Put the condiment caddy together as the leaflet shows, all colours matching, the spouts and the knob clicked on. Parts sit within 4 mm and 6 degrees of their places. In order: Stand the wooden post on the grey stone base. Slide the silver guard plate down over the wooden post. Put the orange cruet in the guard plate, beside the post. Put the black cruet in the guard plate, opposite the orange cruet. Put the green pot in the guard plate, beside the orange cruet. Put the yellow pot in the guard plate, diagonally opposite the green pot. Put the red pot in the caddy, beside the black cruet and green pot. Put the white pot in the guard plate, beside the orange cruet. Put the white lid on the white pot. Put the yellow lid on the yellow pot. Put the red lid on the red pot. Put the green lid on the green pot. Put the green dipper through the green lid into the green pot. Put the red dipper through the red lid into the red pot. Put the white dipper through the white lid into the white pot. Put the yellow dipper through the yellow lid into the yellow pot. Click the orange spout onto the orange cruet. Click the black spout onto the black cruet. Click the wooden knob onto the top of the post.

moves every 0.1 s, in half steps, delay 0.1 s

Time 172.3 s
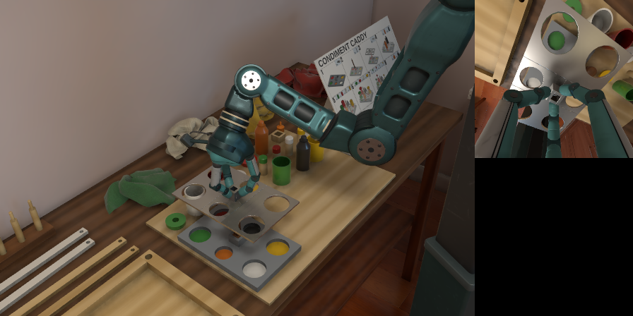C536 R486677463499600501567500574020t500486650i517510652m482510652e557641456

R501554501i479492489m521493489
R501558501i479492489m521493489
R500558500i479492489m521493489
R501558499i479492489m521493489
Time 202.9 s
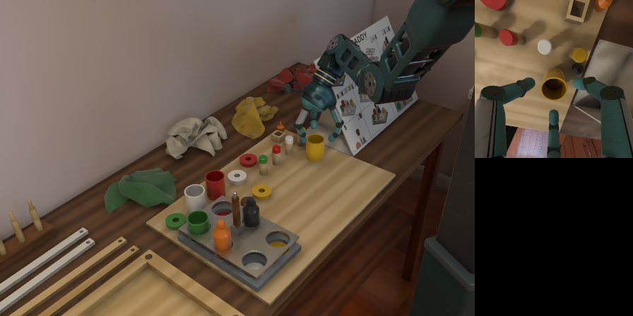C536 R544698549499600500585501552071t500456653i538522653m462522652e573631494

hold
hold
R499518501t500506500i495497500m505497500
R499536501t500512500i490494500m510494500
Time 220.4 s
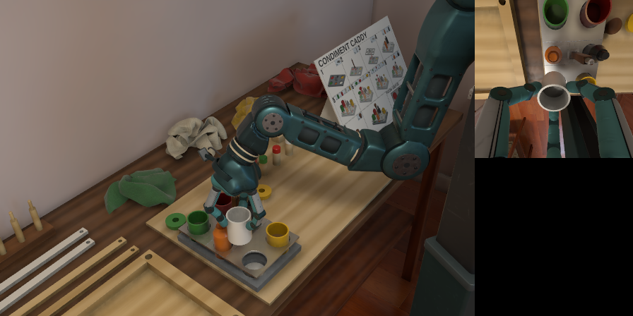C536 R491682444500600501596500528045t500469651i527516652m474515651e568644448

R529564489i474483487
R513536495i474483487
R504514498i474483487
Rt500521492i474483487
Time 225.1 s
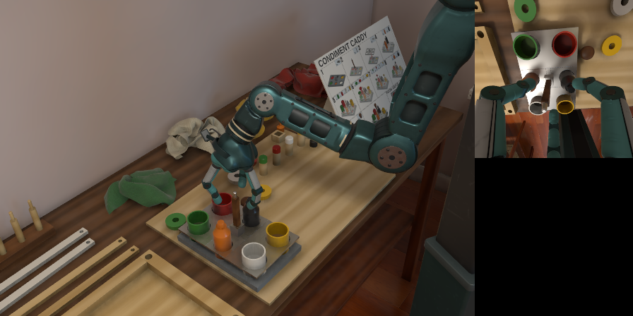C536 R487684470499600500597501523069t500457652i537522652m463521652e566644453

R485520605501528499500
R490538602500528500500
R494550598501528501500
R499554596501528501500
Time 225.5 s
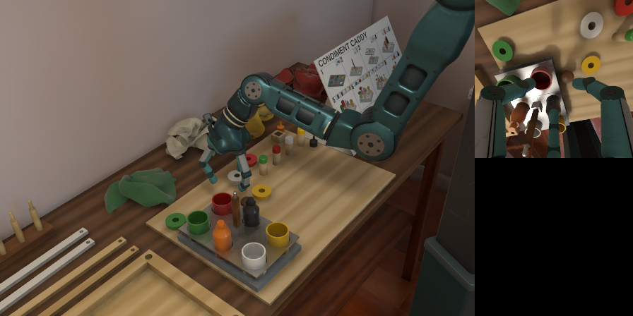C536 R485689492500600499600500504069t500457652i537522652m463521652e560641460

R501556596503526500500
R504556596503526500500
R506556595501526501500
R508556592501526501500
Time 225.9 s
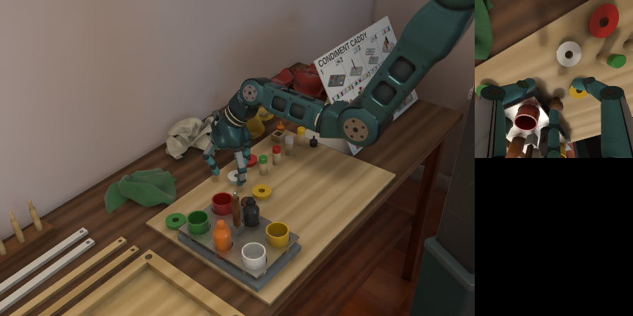C536 R485700512500600500599500485069t500457652i537522652m463521652e555638468

R509550573501520501500
R508540551503514500500
R504524525
hold
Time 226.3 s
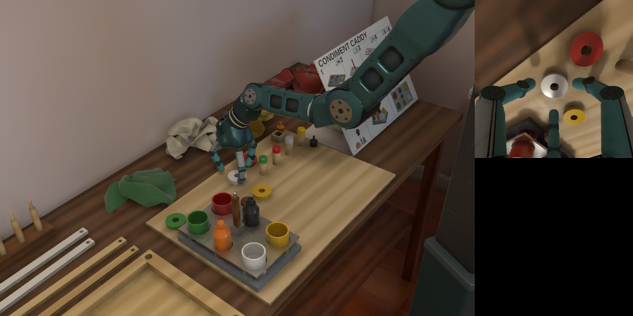C536 R487710526500600500596499472069t500457652i537522652m463521652e550633477

R499502499501500501500
hold
hold
hold
R501514499t500502500i498499500m502499500
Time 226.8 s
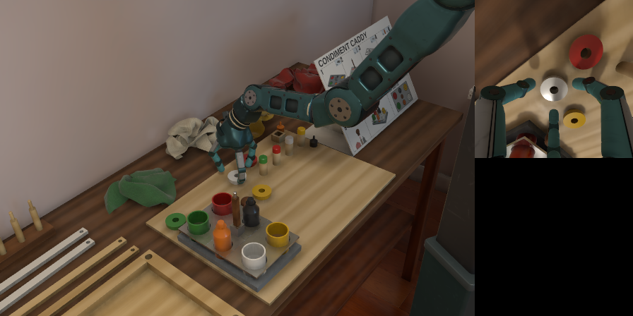C536 R487710526500600500596500472069t500457652i537522652m463521652e550633478

R501526499t500508500i493496500m507496500
R499526499t500511500i490494500m510494500
R499516501t500511500i490494500m510494500
R500510500t500507498i490494497m510494497
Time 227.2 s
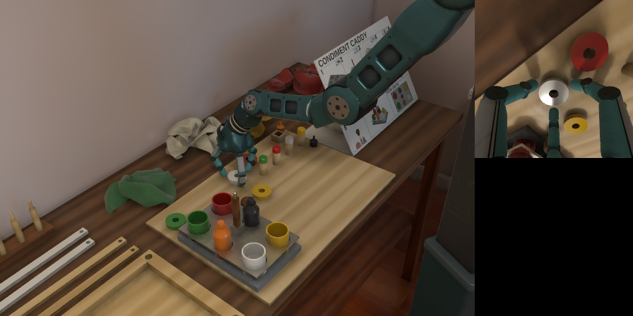C536 R487714526500600500596500472057t500464652i532519652m468518653e549632479

Rt500499500i500500501m501499500
Rt500506499i493496498m507496498
Rt500515496i482489493m518490493
Rt500525490i470483484m529483484
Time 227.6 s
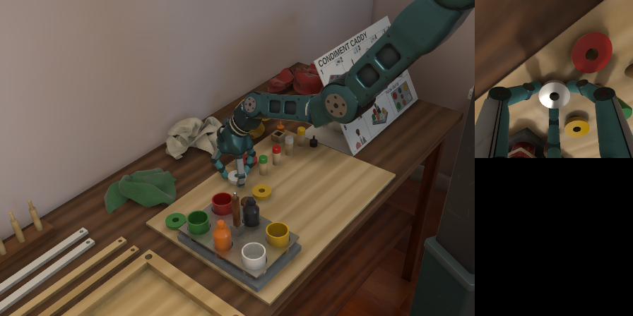C536 R487715526500600501596500472047t500468652i528516652m474515652e548631479

R501496499t500524489i470482483m529483483
R504480490500498500500t500520491i474484486m525485486
R509460476500494500500t500517493i476486488m522487489
R523448448500486500500t500516494i478487489m520488490
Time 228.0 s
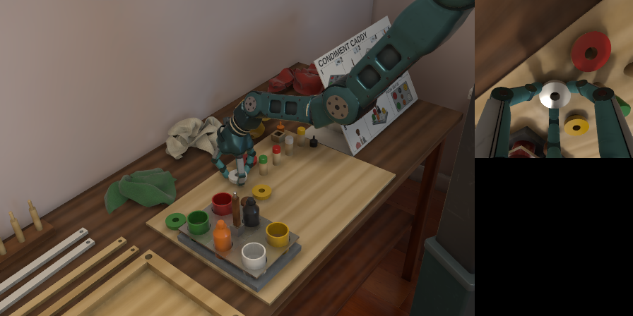C536 R487714525500600501596500472043t500471651i527516652m476514651e550633478

R535444423500478500500t500515494i478487490m520489491
R540444409500474500500i479487490m519489491
R536442408499474499500t500515495
R534444409499474499500
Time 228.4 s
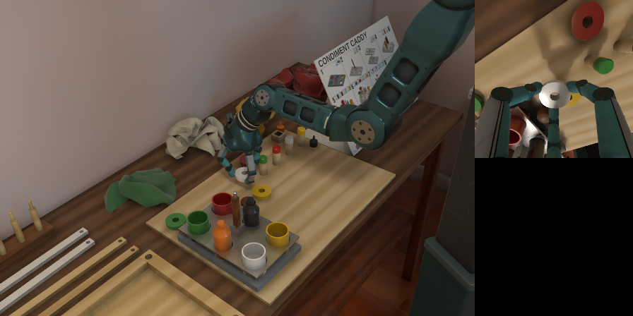C536 R493703512499600501599501485043t500470651i527516652m475514652e561641466

R531446409499474499500i480488491m518490492
R531446407499474499500t500515495i480488491
R528446404499474499500t500514495m517490493
R527448403499474499500i481488492m517491493
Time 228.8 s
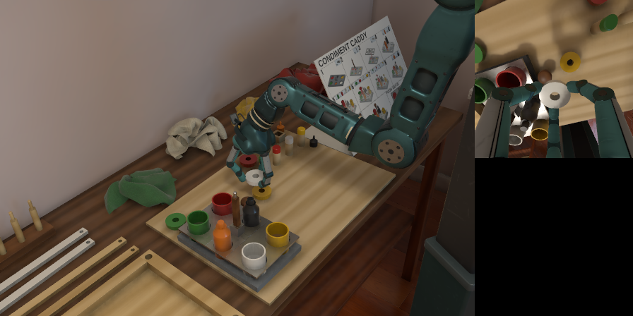C536 R500691493499600501600501503044t500470652i527516652m475514652e571644455

R524456400499474499500t500513495i482489492m517491493
R518474394499474499500i482489492m516491493
R512496392496478499500i483489492m516492493
R504522392497484500500i483489492
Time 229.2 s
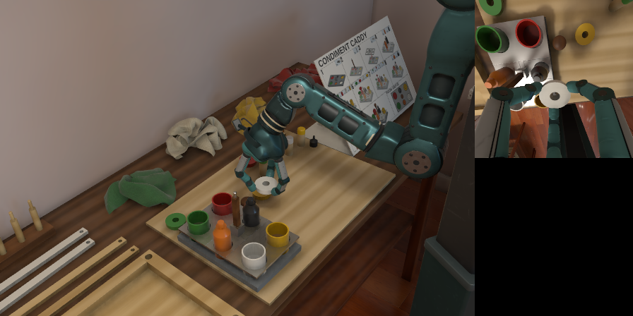C536 R505683472499600502598500521044t500470652i527516652m475514652e580645449

R491540397
R474546403i482488492m516492493
R458546413
R456542435i481488492m517491493
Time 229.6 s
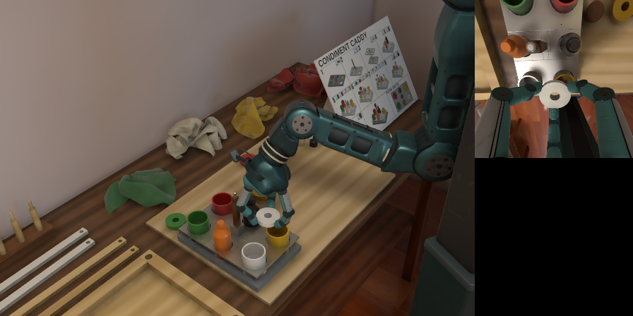C536 R504689451500600501596500528044t500470652i527516652m475514652e585645447

R461538459
R478522483
R491508495
hold
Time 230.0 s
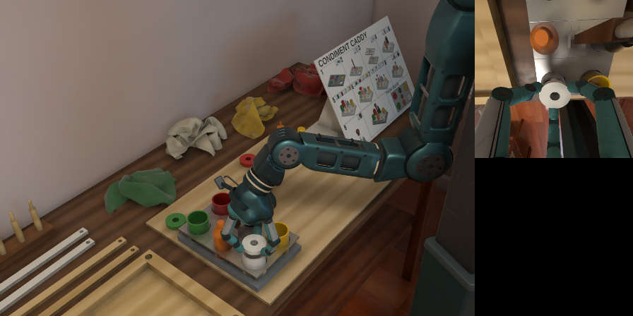C536 R496696442500600501596500528044t500470652i527516652m475514652e579645447

Ri482488492m517492493
Ri482488492m517492493
Ri482488492m517492493
Ri482488492m517492493
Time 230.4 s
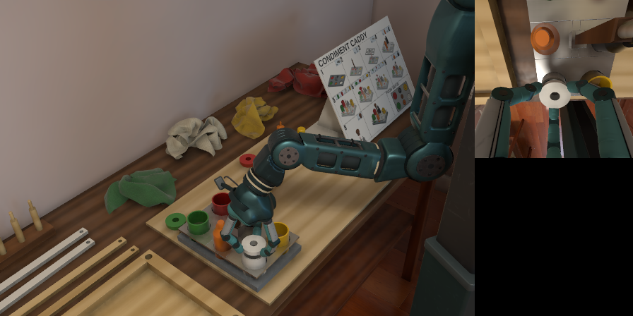C536 R496696442499600500596501528044t500470652i527516652m475514652e579645447

Ri482488492m517492493
Ri482488492m517492493
Ri482488492m517492493
Ri482488492m517492493
R500502497i482488492m517492493
R498506496i482488491m517492493
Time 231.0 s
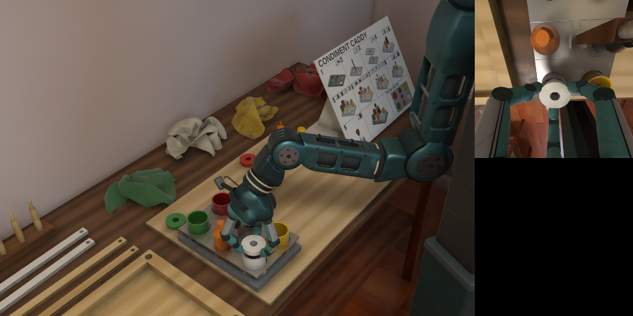C536 R496696441499600500596501528044t500470652i527516652m475514652e579645447

R500510497i482488491m517492493
R500510500i482488492m517492493
R500512500i482487492m517492493
R500512500t500514495i481487492m518492493
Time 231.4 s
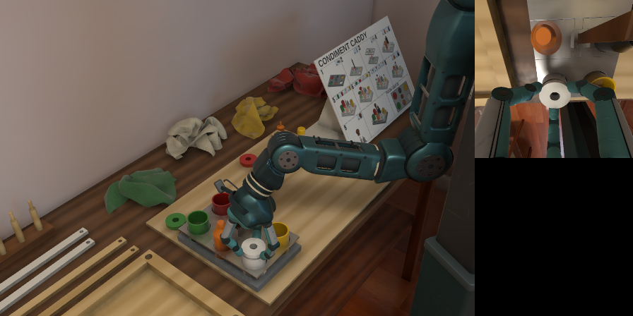C536 R496698441499600500596501528044t500470652i527516652m475514652e579645447

Ri481487492m518492493
R501502499i482487492m518492493
Ri482487492m518492493
Ri482487492m517492493
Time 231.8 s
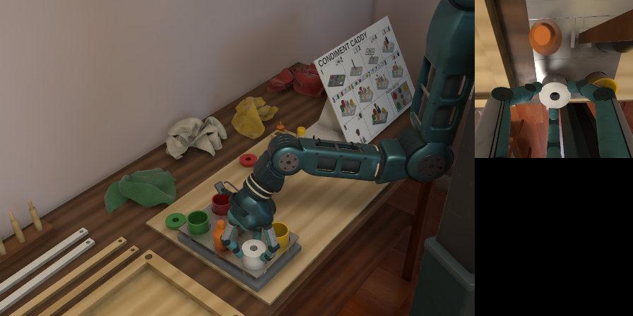C536 R496700441499600500596501528044t500470652i527516652m475514652e579645447

Ri482487492m517492493
Ri482487492m517492493
Ri482487492m517493493
Ri482487492m517493493
Rt500510496i486490494m513494495
Rt500503499i495497499m505498499
R500500500t500499500i501500500m499500500
R500498500t500499500m499501500
Rt500498500i501501500m498501500
R499496499t500498500i502501500m498501500
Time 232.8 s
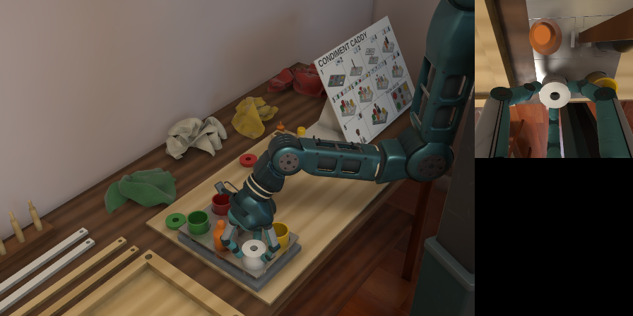C536 R496699441499600500596501528048t500468652i529517652m474515652e579645447

R500492500t500494500i505503500m494503500
R505474507t500490500i509505500m490506500
R515458519i507504500
R536460549500502500500
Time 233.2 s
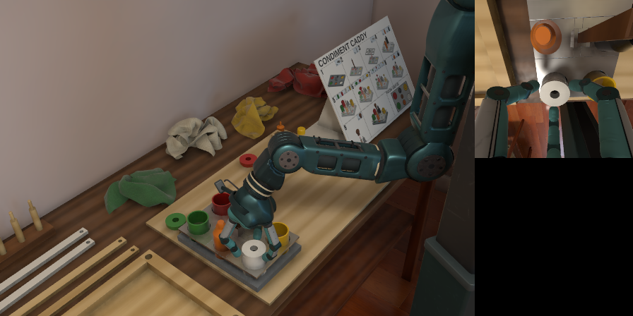C536 R496697441499600500596501528059t500462652i534519652m468518652e580645447

R556472578500504500500
R561478596501506499500
R553478602
R537480607500504497500
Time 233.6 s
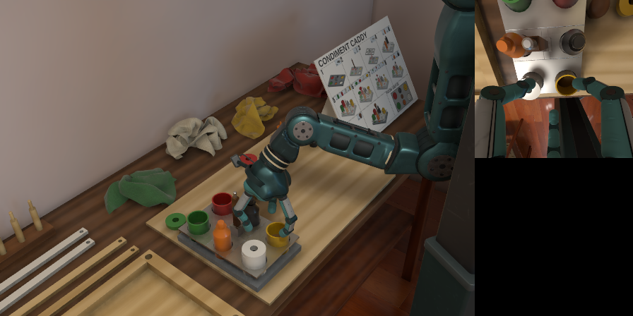C536 R506690455499600500597501526070t500457652i538522652m463522652e587645447

R523488611500504497500
R511512610501506499500
R500538606
R490556602501504499500
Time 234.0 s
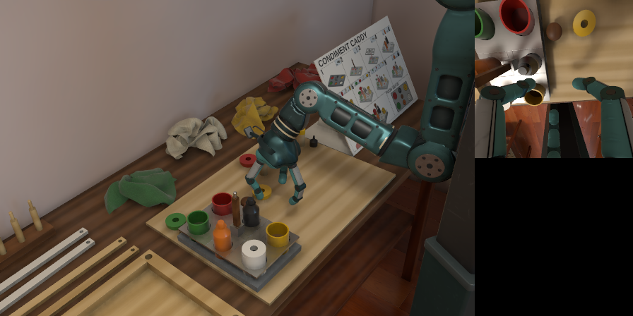C536 R512688477499600500597501523070t500457652i538522652m463522652e584645447

R480560599501504499500
R470564595501504501500
R466562588501504501500
R469556569
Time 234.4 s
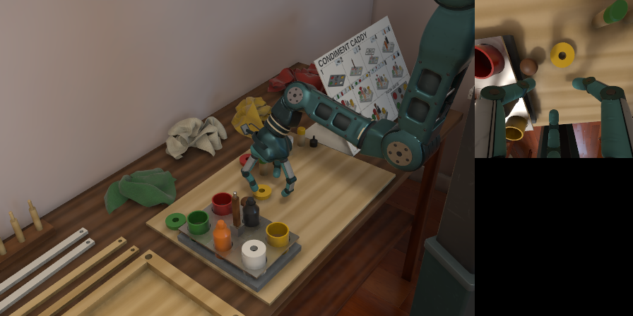C536 R508701498500600500598500520070t500457652i538522652m463522652e574645456

R477546549503502500500
R488528525
hold
hold
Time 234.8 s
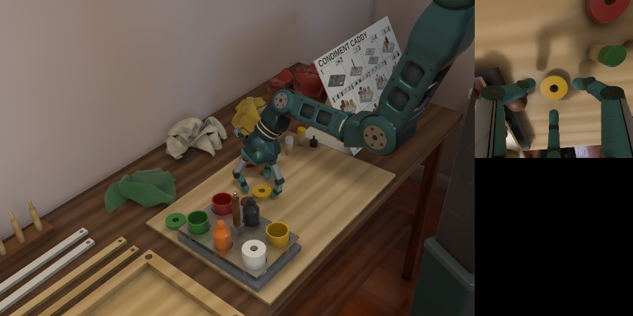C536 R503710509500600500598500518070t500457652i538522652m463522652e566642465

hold
hold
hold
R500514500t500505500i495497500m505497500
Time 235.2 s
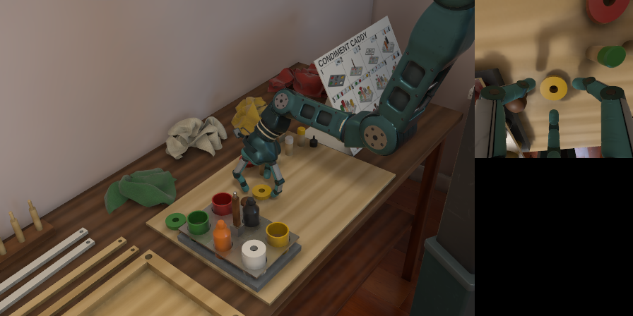C536 R503710509500600501598500518070t500457652i538522652m463522652e566642465

R500526500t500510500i491495500m510494500
R499526499t500511500i490494500m510494500
R499516499t500501500i499499500m501499500
R500508500t500508498i489494497m511494497
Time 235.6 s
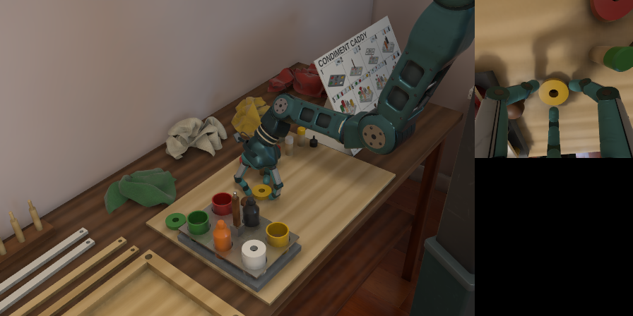C536 R503714509500600501598500518053t500466652i531518652m470517652e565642465

Rt500502500i498499500m502499500
Rt500504501i497498501m503498501
Rt500506498i491495497m509495497
Rt500518493i476486489m524486489
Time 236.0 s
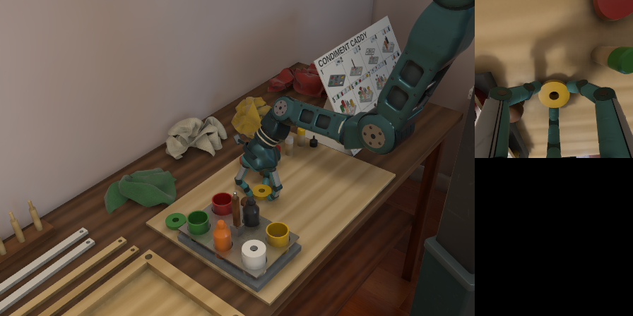C536 R503715509500600501598500518047t500468652i528516652m473516652e565642465

R501498499t500524489i469482482m531482482
R503480494t500520492i473484486m526485486
R509460484t500517493i476486488m523487488
R520444464t500516494i477487489m521488489
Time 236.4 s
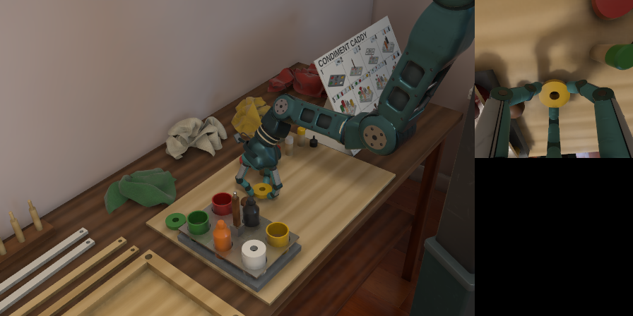C536 R504713508500600501598500518043t500470651i527515652m475514652e566642465

R530438441t500515495i478488490m520489490
R535442423t500514495i479488491m519489491
R533448416m519490491
R526452412t500513495i480489491m518490491
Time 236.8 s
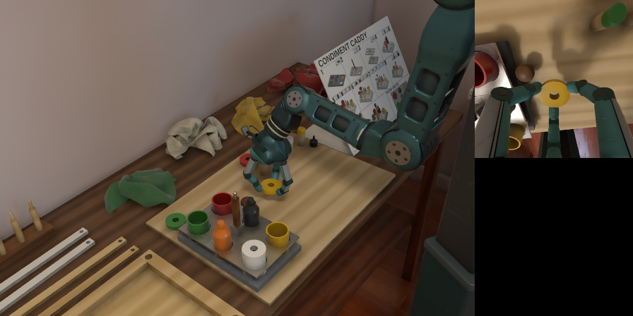C536 R510701495499600501598500518043t500470651i527515652m475514652e575645455

R517454410m518490491
R509464405m518491492
R503478402m518491492
R493496401
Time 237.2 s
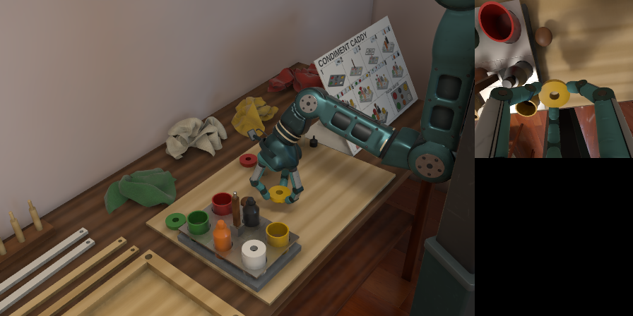C536 R513692476500600501598500518043t500470651i527515652m475514652e585645446

R486512406
R484522426
R488526448
R493516475m518491491
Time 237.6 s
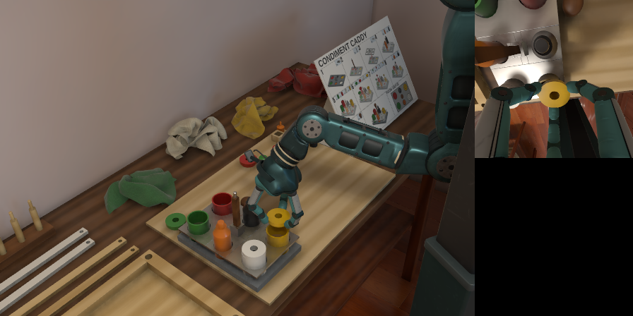C536 R511694460500600501598500518043t500470651i527515652m475514652e591645445

Rm518491491
R500500500m518491491
Ri479488490m519491492
Rt500514495m520490492
Ri478487489m520490491
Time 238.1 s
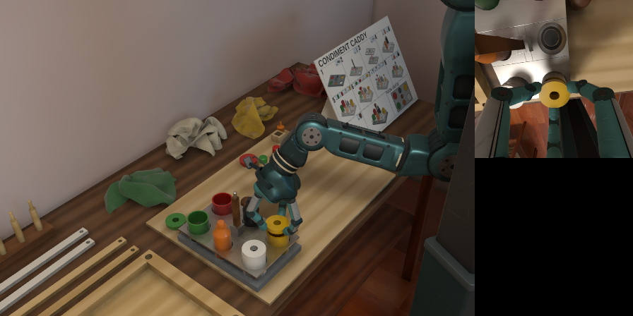C536 R510696457500600501598500518043t500470651i527515652m475514651e592645446

Rm520490491
Ri479487490m520490491
Rm520491491
Rm520491491
Ri479488490m520491491
R501502499m520491491
R500506497501500501500m520491491
R501510499m520491491
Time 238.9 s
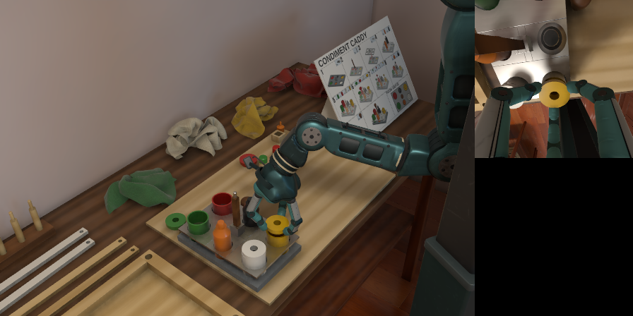C536 R510696457500600501598500518043t500470651i527515652m475514652e592645446

R500510500m520491491
R500512500m520491491
R500510500m520491491
Rm520491491
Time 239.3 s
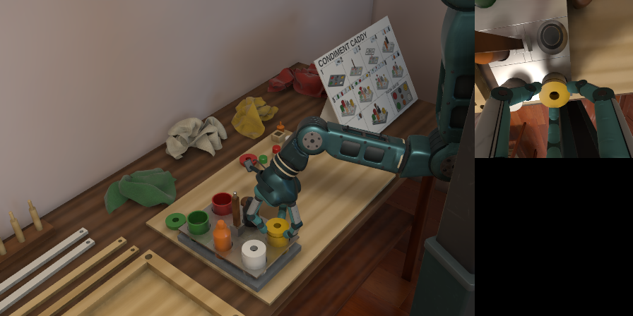C536 R510699457499600501598501518043t500470651i527515652m475514652e592645446

R501502501m520491491
Rm520491491
Rm520491491
Rm520491491
Rm520491491
Rm520492491
Rm520492491
Rt500511496i484490493m515494494
Rt500504499i494497498m505498498
R500500500t500499500i501500500m499500500
R500498500t500499500
Rt500498500i501501500m499501500
R500496500t500498500i501501500m498501500
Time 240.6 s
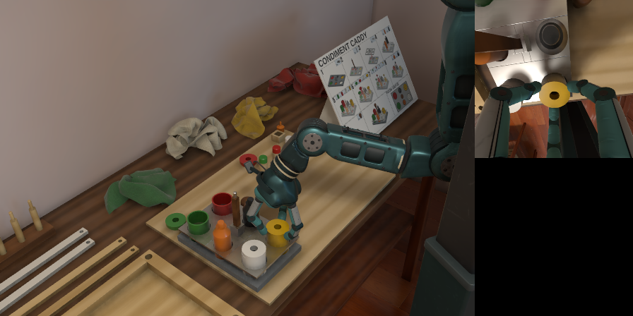C536 R510699457499600501598501518047t500468652i528516652m474515652e592645445

R500492500t500494500i505503500m494504500
R499474504t500490500i509505500m490506500
R498454511500502500500
R492440539500508500500i505503500
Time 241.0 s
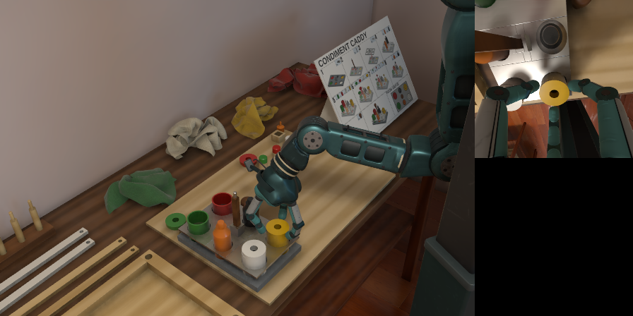C536 R510697457499600501598501518058t500462652i533519652m468518652e592645445

R487436567500514500500
R484442588499516499500
R483450598500518497500
R482456603501518499500
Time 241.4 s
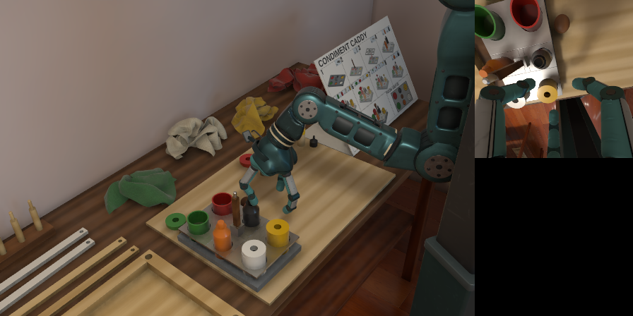C536 R508685469499600501599501510070t500457652i537522652m463521652e585645447

R483458601501520499500
R483458598500520500500t500500501m500500501
R483460598500518500500
R483462601500518500500
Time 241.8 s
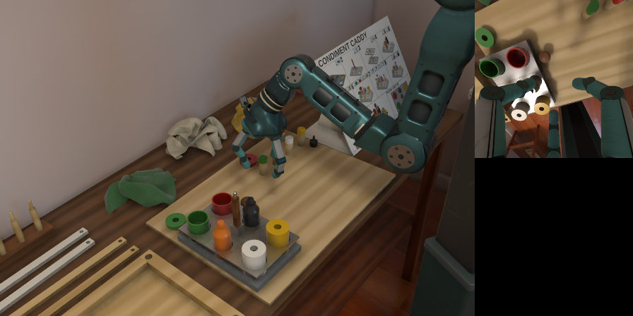C536 R504676490499600500600501497070t500457652i537522652m463522652e572645455

R482462603501520499500
R482462603501520499500
R482464603500518500500
R482466603500518500500
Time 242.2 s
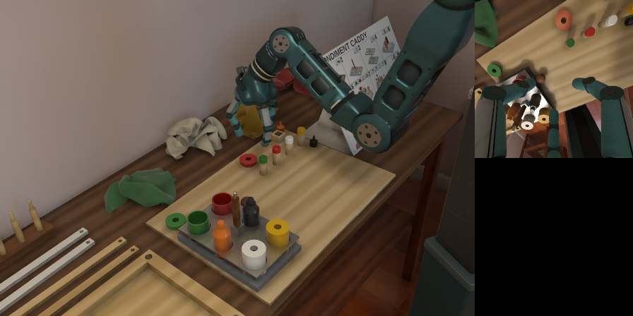C536 R501668511500600500599500483070t500457653i537522652m463522653e561640468

R482466603503520500500
R482466603503520500500
R483466598501520501500
R487476583501516501500
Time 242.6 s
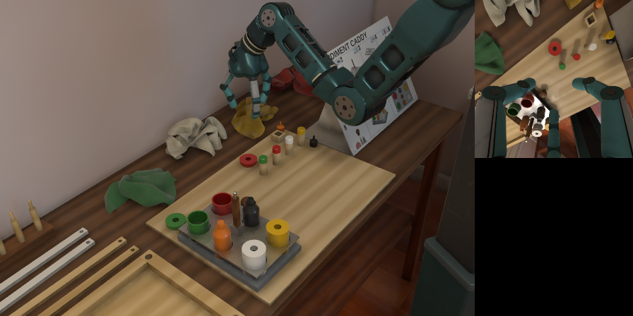C536 R498662529500600500596500471070t500457653i537522652m463522653e553632482

R491490560501510501500
R496498531503506500500
hold
R499498499500500500500
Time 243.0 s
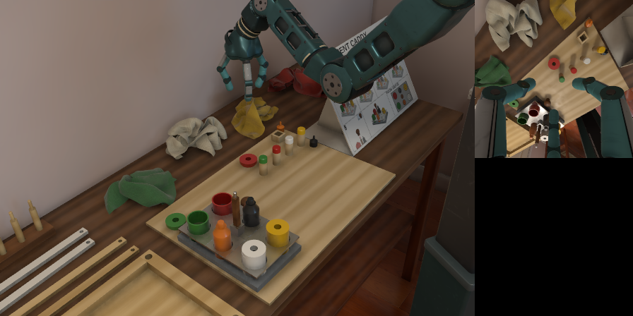C536 R495658545500600500592500462070t500457653i537522652m463522653e549626490

hold
R500500500
hold
R500506500
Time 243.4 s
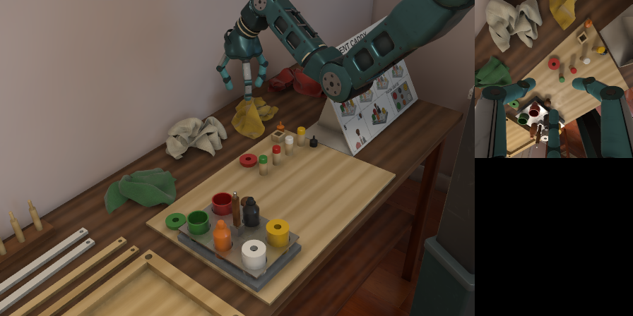C536 R495658545500600500592500462070t500457653i537522652m463522653e549626491

R500514500e501516499
R501526499e500530500
R501536499e500542500
R500546500e501544499
